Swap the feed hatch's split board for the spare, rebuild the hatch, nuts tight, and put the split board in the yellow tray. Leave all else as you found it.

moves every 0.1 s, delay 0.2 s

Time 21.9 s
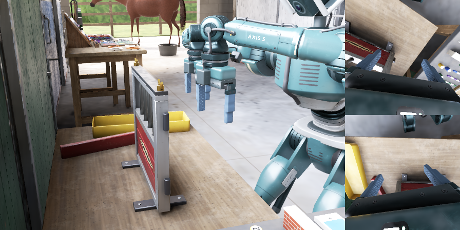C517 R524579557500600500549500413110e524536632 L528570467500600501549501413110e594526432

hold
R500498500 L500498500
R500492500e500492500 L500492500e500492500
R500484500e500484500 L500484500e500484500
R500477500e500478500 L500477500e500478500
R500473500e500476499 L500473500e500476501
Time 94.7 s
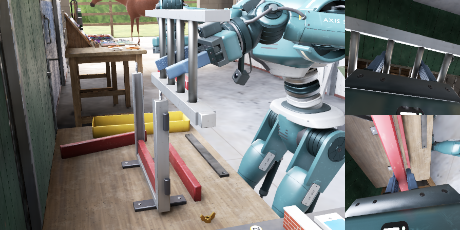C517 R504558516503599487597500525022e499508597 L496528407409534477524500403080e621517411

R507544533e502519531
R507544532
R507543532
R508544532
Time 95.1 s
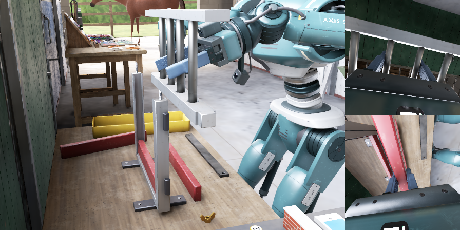C517 R507577529503599487597500525022e499517610 L496528407409534477524500403080e621517411

R508544532
R508543532
R507543532
R507544532e513515523
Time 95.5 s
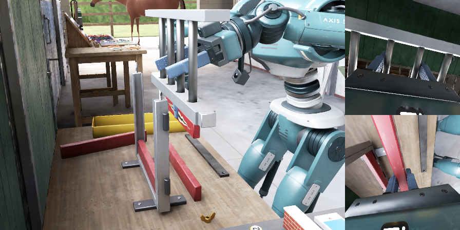C517 R509596542504599487597500525022e503527622 L496528407409534477524500403080e621517411

R507544532
R507543531
R506541525
R504539518
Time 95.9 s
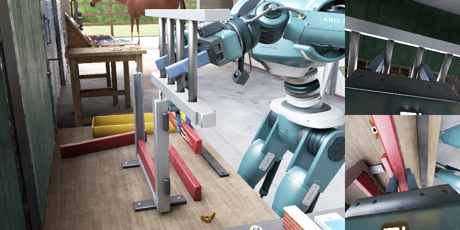C517 R512615555504599486597500525022e508534632 L496528407409534477524500403080e621517411

R502535509
R501530503500499500500
R500518500
R500506501
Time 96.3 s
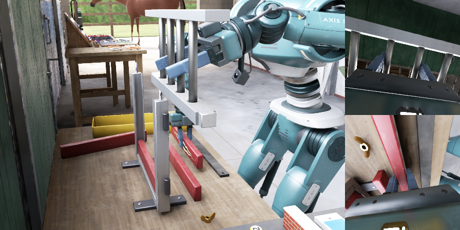C517 R513631561504599486597500525022e512541636 L496528407409534477524500403080e621517411

hold
hold
hold
R500501501501500501512
R500502501
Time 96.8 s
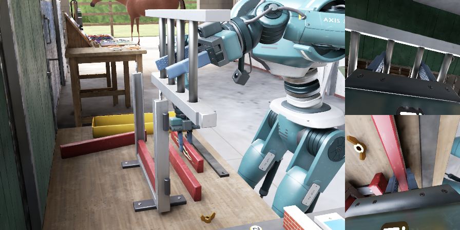C517 R513634561504599486597500526022e513543635 L496528407409534477524500403080e621517411

hold
hold
R500499501500500500511
R500487500
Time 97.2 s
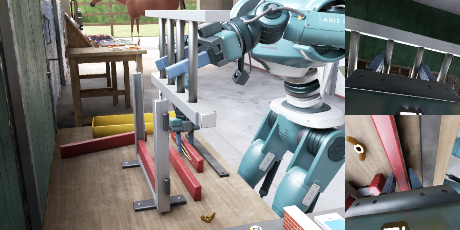C517 R513635561503599487597500526034e513544634 L496528407409534477524500403080e621517411

R500470500500501500510e497483506
R497460502500503500500
R492461505500506500500
R485472509500511500500
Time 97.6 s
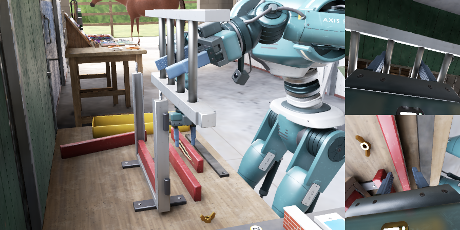C517 R513627561503599487597500525052e512541636 L496528407409534477524500403080e621517411

R478487513500516500500
R475497516500518500500
R473499516500519500500
R474500516500519500500
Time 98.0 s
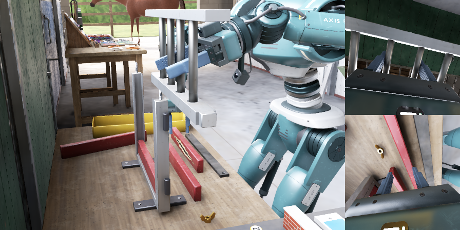C517 R506617565501599487600500507052e514534641 L496528407409534477524500403080e621517411

R474500516500519501500
R474500516500518501500
R474499517500518500500
R474499517500519500500
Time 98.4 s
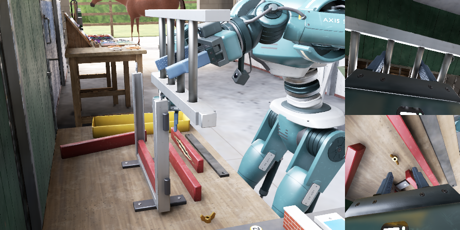C517 R494617571497599487598500480052e516533645 L496528407409534477524500403080e621517411

R474499516500519501500e501497502
R475500516500519501500e500496501
R474500516500519501500
R474500517500519500500
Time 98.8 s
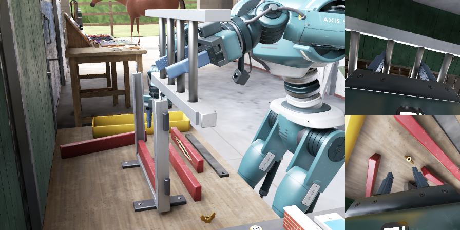C517 R483617578494599488589500454052e517532647 L496528407409534477524500403080e621517411

R474499516500518500500
R474499516500518501500
R474499516500519501500
R474499517500519501500
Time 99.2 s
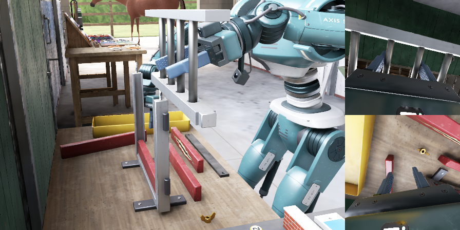C517 R472617584491599490573500432052e517532646 L496528407409534477524500403080e621517411

R475499516500519501500
R482500512500514500500
R491500506
hold
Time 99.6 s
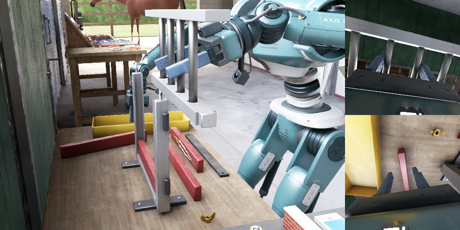C517 R461617591488599493552500415052e516532645 L496528407409534477524500403080e621517411

R501499501500500501500
hold
hold
R500500500
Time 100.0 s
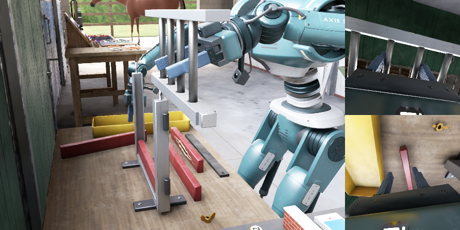C517 R460617591488599493550500413052e516533645 L496528407409534477524500403080e621517411

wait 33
R498500499
R482500491499500501500
R465500482498501503500e482504473
R457500476498501504500e479505465
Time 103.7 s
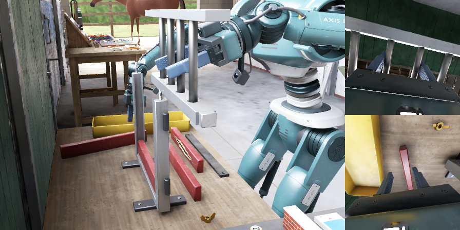C517 R459617591488599493550500413052e516533644 L496528407409534477524500403080e621517411

R456500476498501504500e480507461
R459506474498501504500
R465514473498501504500
R477523478498500503500
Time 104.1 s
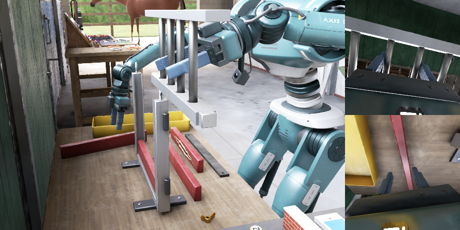C517 R441617581483598490549500413052e508535631 L496528407409534477524500403080e621517411

R488529487499500502500
R495532495
R499530499
R501520501
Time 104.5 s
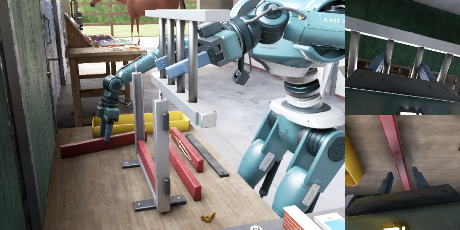C517 R433627573480597488548500412052e504543614 L496528407409534477524500403080e621517411

hold
hold
R500499501500500501460
R500499501500500501460
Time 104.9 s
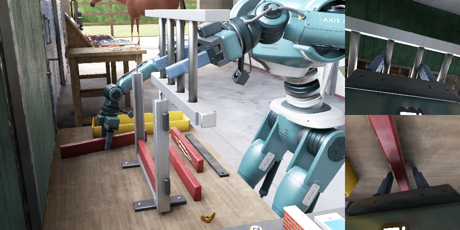C517 R432634572479597488548500412052e505548608 L496528407409534477524500403080e621517411

R500500500500500500460
R501500500500500500460
R501500500
hold
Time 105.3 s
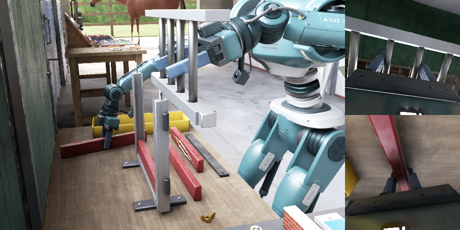C517 R432634573479597489548500412026e505548609 L496528407409534477524500403080e621517411

R500497501
R500486501
R499475500
R499478500
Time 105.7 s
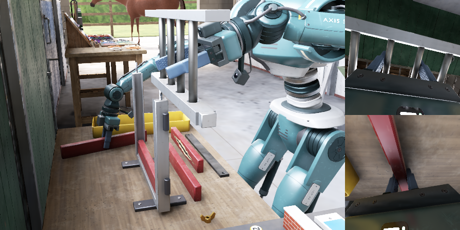C517 R433633573479597489548500412022e506548609 L496528407409534477524500403080e621517411

R500490500
hold
hold
hold
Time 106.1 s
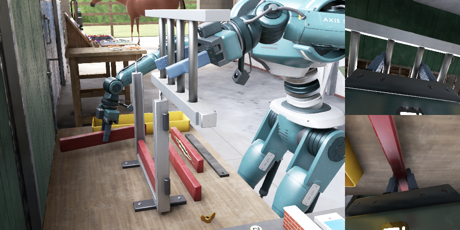C517 R432627573479597489548500412022e505544613 L496528407409534477524500403080e621517411

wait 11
R506476501499496500500e498484518
R511455501499492500500e499471532
R512443503500490500500
R514445502500489499500
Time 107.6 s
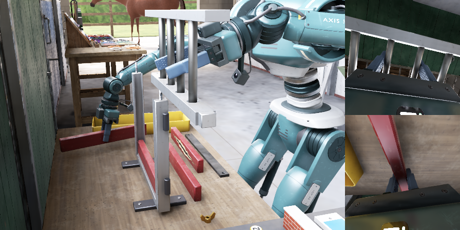C517 R433624572479597488550500413022e505542616 L496528407409534477524500403080e621517411

R513444501500489500500
R513444501500490500500
R513444501500490500500e505474518
R513444501499489499500e505476515
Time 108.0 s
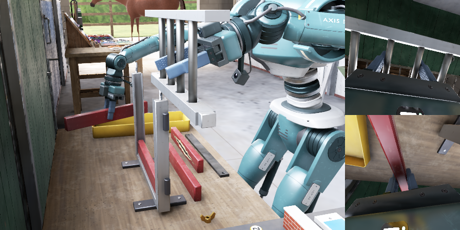C517 R438601573481597485563500422022e506530629 L496528407409534477524500403080e621517411

R513444502499489499500e506478514
R513444502500490500500e505478512
R513444501500490500500e505479509
R514444501500489500500e504479506
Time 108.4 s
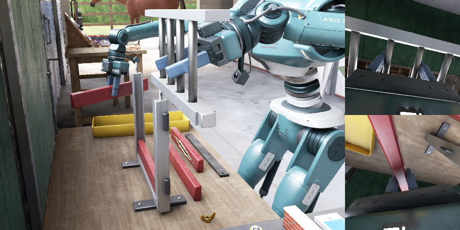C517 R444579574484597482574500432022e508521635 L496528407409534477524500403080e621517411

R514445500499489500500
R515446498500489500500
R518451487500486500500
R521460474500483500500
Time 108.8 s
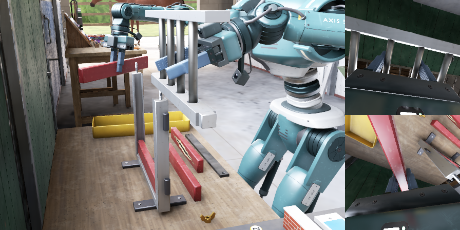C517 R449556574486597480583500445022e510512639 L496529407409534477524500403080e621517411

R522474462499482500500
R523487454499482500500e488491475
R523496450500483499500e488493472
R523498449500483500500e488496470
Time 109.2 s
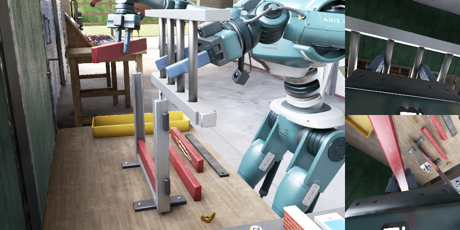C517 R458539564491597477594500465022e508506634 L496528407409534477524500403080e621517411

R523499449500483500500e488497466
R523500449499483500500e490497466
R523499449499483500500e491496462
R523499450499483500500
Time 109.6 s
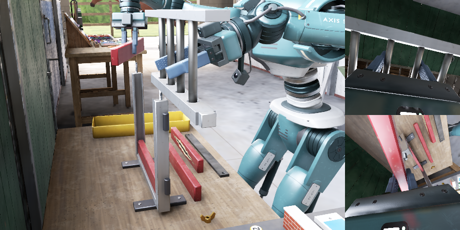C517 R468539543498597476599500490022e503504621 L496528407409534477524500403080e621517411

R523499450500483500500
R522500450500484500500
R519503449500489500500
R516505452499494501500e502498457
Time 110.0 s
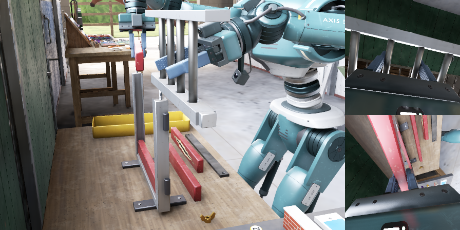C517 R477539522504597476599500515022e500503604 L496528407409534477524500403080e621517411

R510503470
R504500490
hold
hold
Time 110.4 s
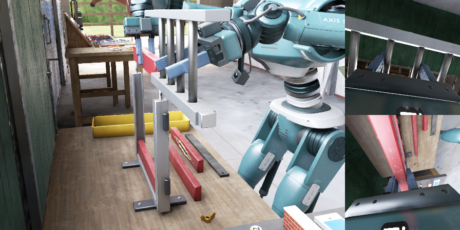C517 R484541503506597477597500526022e500503588 L496528407409534477524500403080e621517411

hold
hold
hold
hold
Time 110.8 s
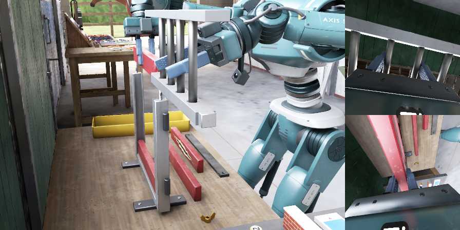C517 R484541503506597476597500526022e500503588 L496528407409534477524500403080e621517411

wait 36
R500511501
R500523501
R500527501
R500521501
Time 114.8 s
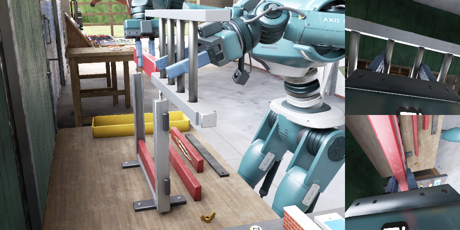C517 R484544503506597476597500526022e500504588 L496528407409534477524500403080e621517411

R501518501
R501517501
R501511501
hold
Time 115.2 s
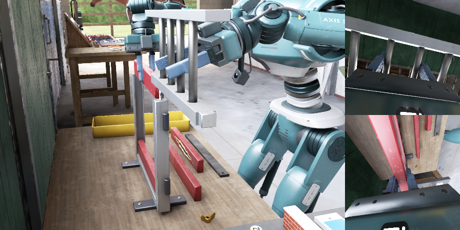C517 R484554503506597476597500525022e499510589 L496528407409534477524500403080e621517411

R500498501500500500500
hold
hold
hold
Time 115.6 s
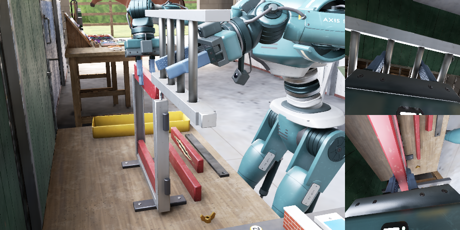C517 R484556503506597476597500525022e499511589 L496528407409534477524500403080e621517411

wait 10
R501519501e499507500
R501540501e499516502
R501552501
R501550501
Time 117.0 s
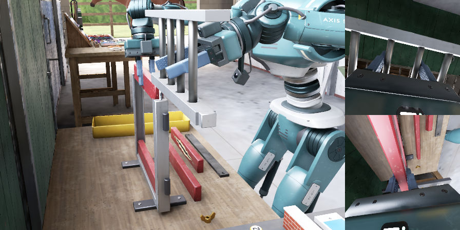C517 R484558503506597476597500525022e499512589 L496528407409534477524500403080e621517411

R502549501
R501550501
R501549501e503523496
R501550501e504522494
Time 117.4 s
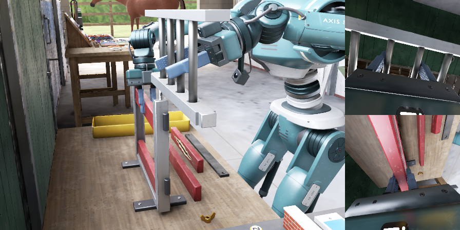C517 R484580503506597476597500525022e499523589 L496528407409534477524500403080e621518411

R501549501
R501547502
R501537501500500500500
R501526501
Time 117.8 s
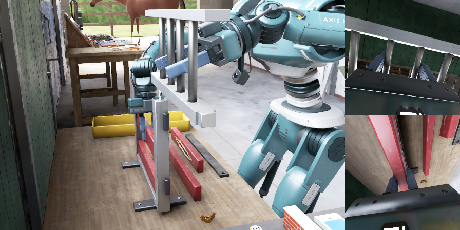C517 R484602503506597476597500525022e501534587 L496528407409534477524500403080e621517411

R501512501
R501503501
hold
hold
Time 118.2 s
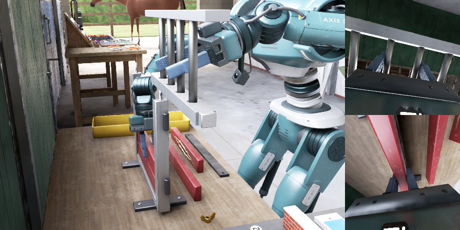C517 R484613503506597476597500525022e503540586 L496528407409534477524500403080e621517411

hold
R501502501500499500512
hold
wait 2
R500493500500500500510
